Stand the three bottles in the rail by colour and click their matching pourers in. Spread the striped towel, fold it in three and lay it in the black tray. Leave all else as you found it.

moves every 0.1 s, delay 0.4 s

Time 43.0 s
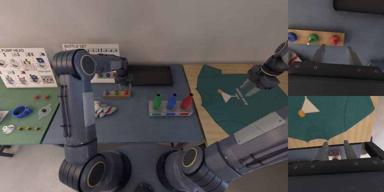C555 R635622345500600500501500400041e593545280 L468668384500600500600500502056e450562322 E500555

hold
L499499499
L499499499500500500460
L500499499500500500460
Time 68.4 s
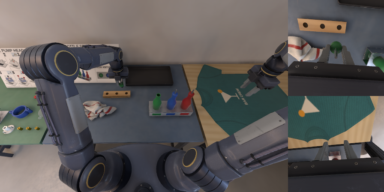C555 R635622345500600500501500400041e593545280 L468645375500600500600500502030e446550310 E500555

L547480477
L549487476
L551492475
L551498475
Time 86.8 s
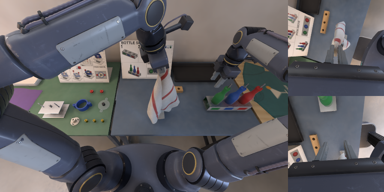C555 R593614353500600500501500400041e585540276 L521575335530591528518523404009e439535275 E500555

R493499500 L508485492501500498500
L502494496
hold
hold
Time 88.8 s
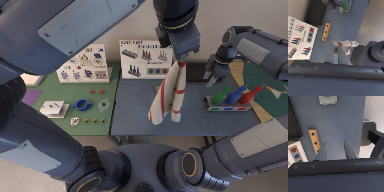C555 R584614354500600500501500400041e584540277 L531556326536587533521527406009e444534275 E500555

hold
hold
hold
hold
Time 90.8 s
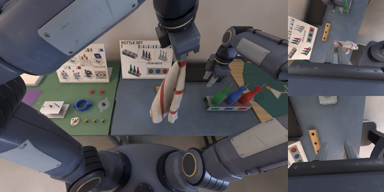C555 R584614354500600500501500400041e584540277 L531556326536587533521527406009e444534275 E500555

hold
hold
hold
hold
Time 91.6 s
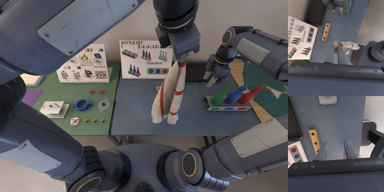C555 R584614354500600500501500400041e584540277 L531556326536587533521527406009e444534275 E500555

hold
hold
hold
hold
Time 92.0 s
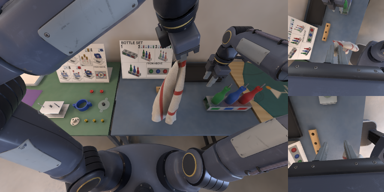C555 R584614354500600500501500400041e584540277 L531556326536587533521527406009e444534275 E500555

hold
hold
hold
R509499499 L510500508500498499500
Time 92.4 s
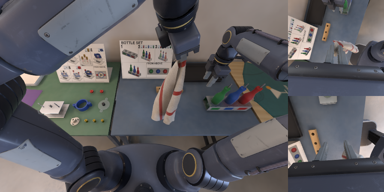C555 R584614354500600500501500400041e584540277 L531556326536587533521527406009e444534275 E500555

R521499499 L521501519499496498500
R531500499500501500500 L530506529497494498500
R531501499 L528513534496493499500
R518502498 L512526531496495500500
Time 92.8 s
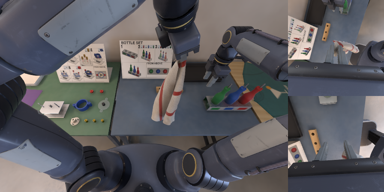C555 R584614354500600500501500400041e584540277 L531555326536587533521527406009e444534275 E500555

R501503497 L492538524496497502500
R487503497 L476544517496499503500
R481503498 L470544511496500504500e483499499
R480504499 L468546510496501504500
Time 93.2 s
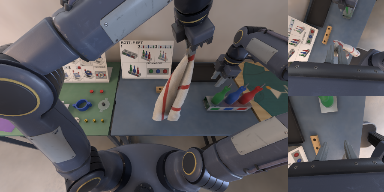C555 R596615354500600500500500400041e585541277 L542560339535588532529522407009e456536283 E500555

R479504498 L469546509497501504500
R479504498 L469545510497501504500
R479504498 L469545509496501505500
R479504499 L468544509496501505500
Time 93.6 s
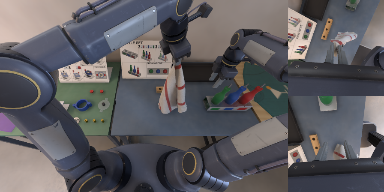C555 R592617354500600500500500400041e586541277 L533578346530591527530518406009e453537286 E500555

R480504498 L469544510496501505500
R479504498 L468545510497501504500
R480504498 L469545510497501504500
R480504498 L468545510497501503500
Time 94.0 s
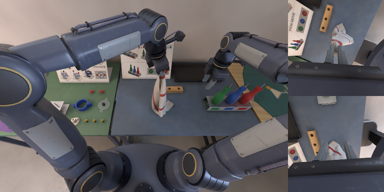C555 R584619353500600500500500400041e585540277 L521597350525594522527515405009e447537287 E500555

R481505498 L468544511496501502500
R481505498 L467543510496501500500
R482506498 L466541510497501499500
R483507498 L465540511498501497500
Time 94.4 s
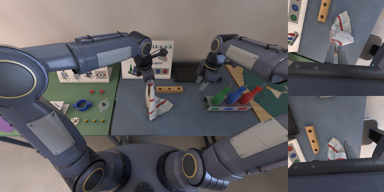C555 R576621353500600500500500400041e584540278 L508616355519597517525512404009e444539290 E500555

R484507498 L465538512498501495500
R484508497 L465538512497501494500
R484508497 L464539512497500494500
R484508497 L464539512497500494500
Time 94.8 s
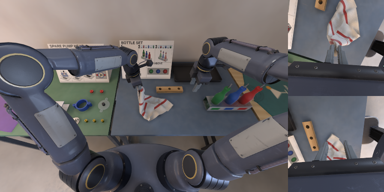C555 R569623352500600500500500400041e583540279 L497632359519597512523507403009e440542296 E500555

R484507498 L464538512497501494500
R485507498 L465538512498501494500
R485508497 L465538512498501494500
R485508497 L465537511498501494500
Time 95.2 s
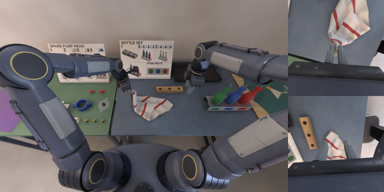C555 R563626352500600500500500400041e582540281 L483648364527596508523502403009e433548303 E500555

R485507498 L466536511497500494500
R488506498 L471530509498500495500
R491505498 L478523507499500497500
R495502498 L488513503
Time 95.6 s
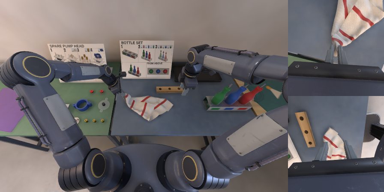C555 R556630351500600500500500400041e581541283 L466666370536593503521495402010e422559312 E500555

L496504500499500499500
L500499499500500500500
hold
hold
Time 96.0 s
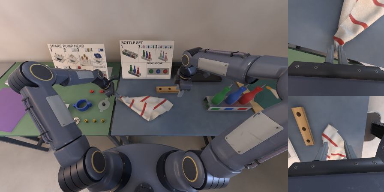C555 R551633351500600500500500400041e580541285 L455678374542591501520491402010e413571317 E500555

hold
hold
R501500499 L501499500
R502500499
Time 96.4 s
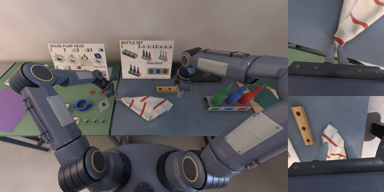C555 R551633351500600500500500400041e580541285 L455678374542591501520491402010e412572318 E500555

hold
L501499499
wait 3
R491509500500501500500
R482519500500503500500
R473530500500504500500
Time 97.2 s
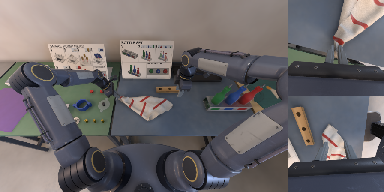C555 R551633351500600500500500400041e580541285 L455678374542591501520491402010e413572318 E500555

R469534501500505500500
R465537501500505500500
R465537501500505500500
R465537500500506500500
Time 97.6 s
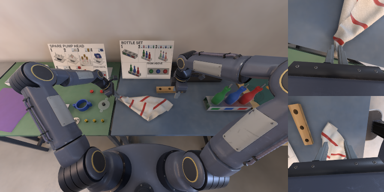C555 R547638351500600500498500400041e579542289 L455678374542591501520491402010e413572318 E500555

R465537500501506501500
R467536501501505501500
R467536501500505500500
R473529501500504500500
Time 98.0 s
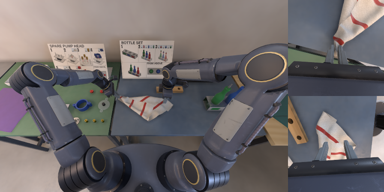C555 R535651352501600500491500400041e572546301 L455678374542591501520491402010e413572318 E500555

R480521500501503500500
R489511499501502501500
R496504499
hold
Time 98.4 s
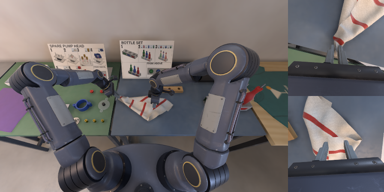C555 R520667352501600500483500401041e560553314 L455678374542591501520491402010e413572318 E500555

hold
R500511501500501500500
R500522503
R500528502
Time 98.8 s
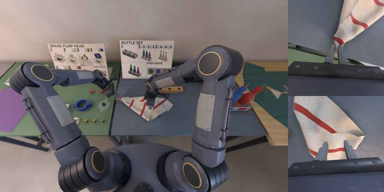C555 R515673352500600500480500402041e555556318 L455678374542591501520491402010e413572318 E500555

R500525500
R500519499
R500512499
R501506499
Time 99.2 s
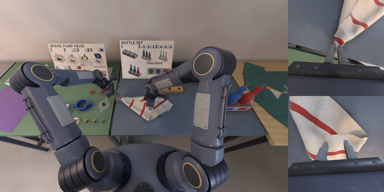C555 R515679353500600500479500402041e553559320 L455678374542591501520491402010e413572318 E500555

hold
hold
R501502498499500500460
R501501498499500500490
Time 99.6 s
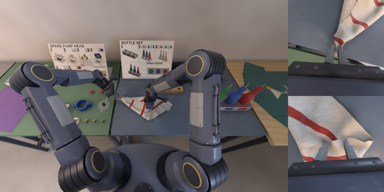C555 R514686354500600500479500402042e550563324 L455678374542591501520491402010e413572318 E500555

R501500498500501500490
R501500498500500500490
R501500498500500500490
R501500499499500500490
R501500499499500500490
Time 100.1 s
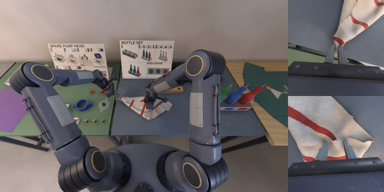C555 R514686354500600500479500402033e550564324 L455678374542591501520491402010e413572318 E500555

hold
R501500498500500500490
R501500498500500500490
R501499498500500500491
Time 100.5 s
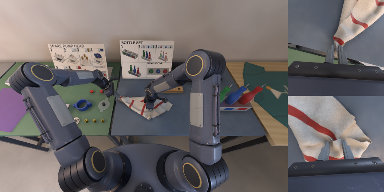C555 R514686354500600500479500402032e550563324 L455678374542591501520491402010e413572318 E500555

R501499499500500500493
R501499499500500500493
R501500499500500500494
R501500499500500500494
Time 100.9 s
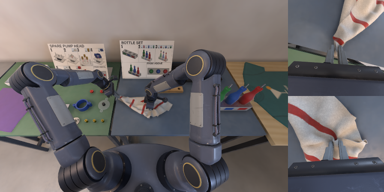C555 R514686354500600500479500402013e550563324 L455678374542591501520491402010e413572318 E500555

R501500499500500500494
R501500499500500500494
hold
hold
hold
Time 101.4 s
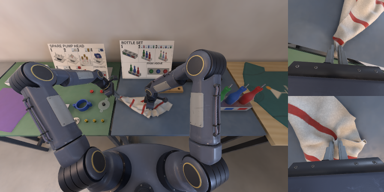C555 R514685353500600500479500402011e550563324 L455678374542591501520491402010e413572318 E500555

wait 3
R501488502502500500500
R502475504503500500500
R503464507505500500500
R503461507505500500500
R503459508506500500500
R504460508506500500500
R503464507505500500500
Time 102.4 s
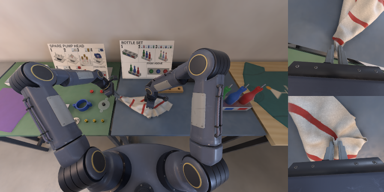C555 R515681354500600502479502402011e552560321 L455678374542591500520491402010e413572317 E500555

R503470505504500500500
R502484503
R501494501
hold
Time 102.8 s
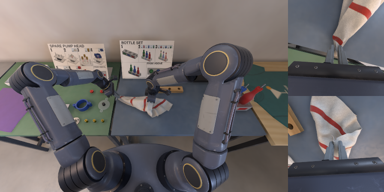C555 R516665358500599511479510403011e556551312 L455678374542591500520491402010e413572318 E500555

hold
hold
hold
hold
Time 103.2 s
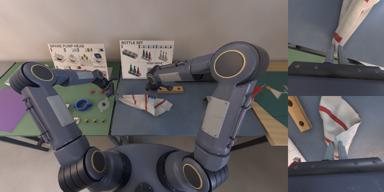C555 R516657360500599514479514403011e558548308 L455678374542591501520491402010e413572318 E500555

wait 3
R501492505501500500500 L500487504502501503500
R501484512502499500500 L500473510504501507500
R502476519503498499500 L500459515506501510500
R503472523504497499500 L500453518507501512500
R503469526504497499500 L499449520508502513500
R503469526504497500500 L500449520508502513500
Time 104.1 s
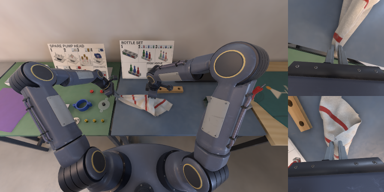C555 R516657360500599514479514403011e559548308 L455678374542591501520491402010e413571317 E500555

R502468527505497500500 L500448521509502512500
R502467527506497499500 L499449521510501511500
R502466528507497499500 L499450522511501510500
R502464530508497499500 L499450524511501509500
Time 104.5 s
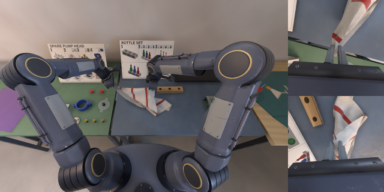C555 R517645370501598519483519403011e560547307 L455659382527596509518504402009e422560312 E500555

R503463532510498499500 L499451525512502508500
R502461533511498498500 L499451525513502507500
R502459534512497498500 L499450527514501506500
R503457535513497499500 L499451528514501505500
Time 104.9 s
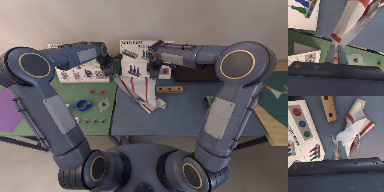C555 R518634380500597525487525404010e561547307 L454640390513597521515519403009e429552307 E500555

R503457536514498499500 L499454528515502504500
R503455537515498498500 L499454529516502503500
R503455537516497498500 L498454529516502502500
R503455537517497499500 L499455529516502502500
